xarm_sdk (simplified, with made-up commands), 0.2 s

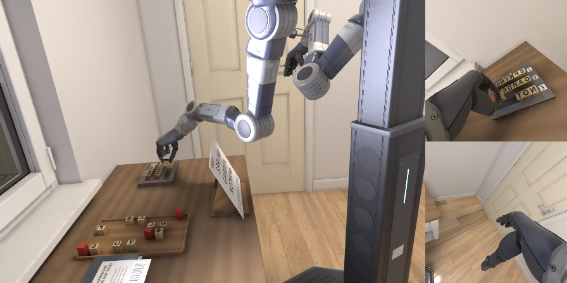R 422 -166 335, 0 0 -100, 100 0 0, 96, tips 15 -12 123, 21 106 124, 4 106 125, -13 107 122, -28 104 102. L 519 415 81, 7 14 -99, -38 -91 -15, 6, tips 15 -33 124, 16 -63 125, 6 -45 63, -10 -42 56, -22 -42 51. Base. Camera -587 724 550, 85 -40 -34, -46 -88 -10
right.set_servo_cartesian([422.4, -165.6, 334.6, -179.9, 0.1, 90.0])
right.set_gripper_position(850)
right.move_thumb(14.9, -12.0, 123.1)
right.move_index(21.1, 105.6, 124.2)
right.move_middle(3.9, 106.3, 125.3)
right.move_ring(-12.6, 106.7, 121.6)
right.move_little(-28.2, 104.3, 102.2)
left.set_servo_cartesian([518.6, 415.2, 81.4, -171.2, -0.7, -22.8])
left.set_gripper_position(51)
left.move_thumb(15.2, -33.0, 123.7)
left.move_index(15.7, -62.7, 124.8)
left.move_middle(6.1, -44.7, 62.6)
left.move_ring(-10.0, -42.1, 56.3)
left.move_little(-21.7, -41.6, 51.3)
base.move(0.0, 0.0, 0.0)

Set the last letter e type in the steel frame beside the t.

right.set_servo_cartesian([422.3, -165.4, 334.5, -179.9, 0.1, 90.0])
left.set_servo_cartesian([532.7, 410.1, 62.8, -171.1, -0.1, -28.4])
left.set_gripper_position(0)
left.move_thumb(16.8, -46.4, 119.7)
left.move_index(17.3, -49.5, 120.0)
left.move_middle(6.1, -44.8, 62.5)
left.move_ring(-10.4, -41.7, 56.8)
left.move_little(-21.2, -41.1, 51.7)
